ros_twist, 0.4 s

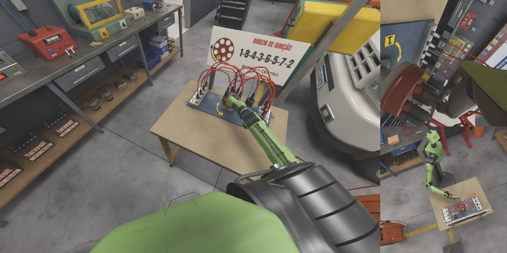R 583 -458 174, 76 -64 -12, 65 76 -2, 0, tips 15 37 124, 17 57 126, 6 44 72, -10 41 63. Base. Head -18 56. Camera 118 -22 700, 53 -17 -83, -31 -95 0

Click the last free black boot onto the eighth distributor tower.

twist: {linear: {x: -0.006, y: -0.011, z: -0.024}, angular: {x: 0.00, y: -0.01, z: 0.00}}
gripper: {position: 0.000}
thumb: {thumb_x: 0.007, thumb_y: 0.030, thumb_z: -0.025}
index: {index_x: 0.008, index_y: -0.028, index_z: -0.026}
middle: {middle_x: 0.000, middle_y: 0.000, middle_z: -0.010}
ring: {ring_x: 0.000, ring_y: 0.000, ring_z: -0.010}
cmd_vel: {linear: {x: 0.000, y: 0.000}, angular: {z: 0.000}}
head: {pan: 0.00, tilt: 0.00}
